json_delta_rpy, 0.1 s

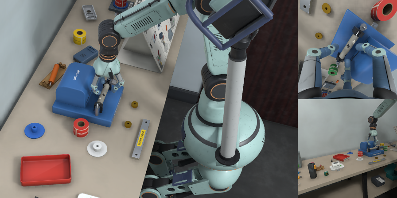R 366 81 117, -1 0 -100, 100 -5 -1, 50, tips 0 -33 147, 28 16 147, -28 17 147. Camera 182 1252 1354, 1 -68 -73, -98 -16 13

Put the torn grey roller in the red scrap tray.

{"arm": {"position": {"x": 2.5, "y": -2.1, "z": -10.1}}}
